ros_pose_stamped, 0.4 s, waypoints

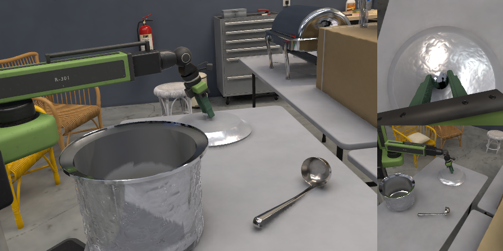R 691 -276 817, 34 -15 -93, -40 -92 0, 35. Camera -419 -1166 1287, 70 63 -34, 65 -76 -8
pose: {position: {x: 0.6908, y: -0.2762, z: 0.8174}, orientation: {x: 0.962, y: -0.199, z: 0.184, w: 0.040}}
gripper: {position: 0.0353}

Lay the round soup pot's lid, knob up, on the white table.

pose: {position: {x: 0.6907, y: -0.2763, z: 0.8163}, orientation: {x: 0.962, y: -0.199, z: 0.182, w: 0.037}}
gripper: {position: 0.0523}
